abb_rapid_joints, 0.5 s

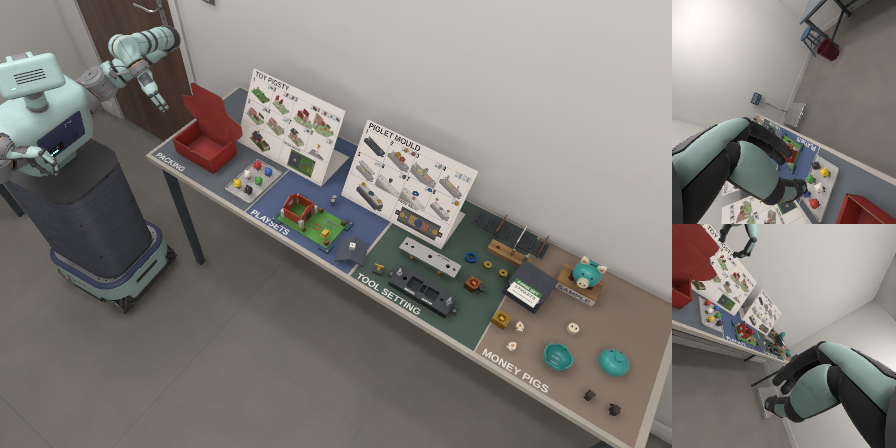R joints 88 111 -18 139 121 -74 59, 398 -200 334, 42 5 -91, 77 51 38, 13, tips 12 26 105, 18 52 105, 3 53 105. L joints 116 81 -50 120 125 -110 74, 475 188 334, 21 17 -96, -89 45 -12, 29, tips 12 -18 104, 17 -60 105, 3 -61 106. Torso joints 133. Base. Camera 1594 -684 1420, -28 54 -80, 87 48 2
T_ROB_R: MoveAbsJ [87.9,110.6,-18.3,139.5,121.1,-73.6,58.6], vmax, fine, tool0;
T_ROB_R: g_MoveTo 13.5;
T_ROB_R: Set_thumb [12.5,26.4,104.6];
T_ROB_R: Set_index [18.2,52.4,105.2];
T_ROB_R: Set_middle [3.0,52.5,105.3];
T_ROB_L: MoveAbsJ [116.4,81.4,-49.7,120.3,124.7,-110.1,73.8], vmax, fine, tool0;
T_ROB_L: g_MoveTo 29.4;
T_ROB_L: Set_thumb [12.5,-18.4,104.4];
T_ROB_L: Set_index [17.3,-60.2,105.5];
T_ROB_L: Set_middle [3.0,-60.7,105.8];
Set_torso [133.4];
Set_base [0.0,0.0,0.0];

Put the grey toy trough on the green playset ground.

T_ROB_R: MoveAbsJ [89.0,108.1,-17.2,139.8,121.7,-77.6,61.6], vmax, fine, tool0;
T_ROB_R: g_MoveTo 14.2;
T_ROB_R: Set_thumb [12.5,25.9,104.6];
T_ROB_R: Set_index [18.2,52.6,105.2];
T_ROB_R: Set_middle [3.0,53.0,105.4];
T_ROB_L: MoveAbsJ [116.1,82.7,-49.0,121.0,125.1,-109.6,73.4], vmax, fine, tool0;
T_ROB_L: Set_thumb [12.5,-18.5,104.5];
T_ROB_L: Set_middle [3.1,-59.9,105.8];
Set_base [-15.9,27.0,-2.2];
